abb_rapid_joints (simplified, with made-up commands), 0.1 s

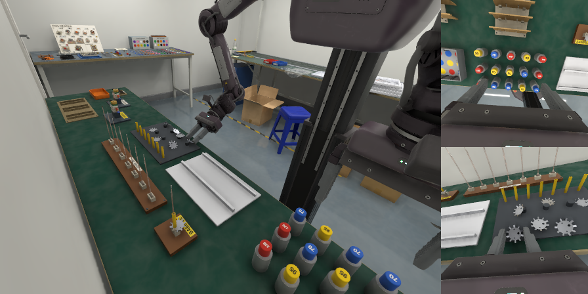R joints 10 62 -110 89 72 -14 -107, 289 -347 18, 87 5 -49, 1 -100 -8, 35. L joints 100 56 -116 116 -72 -3 148, 406 239 216, 0 0 -100, 0 -100 0, 110. Torso joints 873. Base. Camera 673 229 430, -57 -61 -54, -75 65 6
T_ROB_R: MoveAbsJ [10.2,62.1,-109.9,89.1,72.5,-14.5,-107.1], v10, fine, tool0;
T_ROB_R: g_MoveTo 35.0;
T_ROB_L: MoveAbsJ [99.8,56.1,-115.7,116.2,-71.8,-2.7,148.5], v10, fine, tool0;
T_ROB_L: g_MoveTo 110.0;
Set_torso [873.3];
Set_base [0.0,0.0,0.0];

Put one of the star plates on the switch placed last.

T_ROB_R: MoveAbsJ [10.3,63.5,-110.1,91.3,73.0,-14.3,-108.3], v100, fine, tool0;
T_ROB_R: g_MoveTo 22.1;
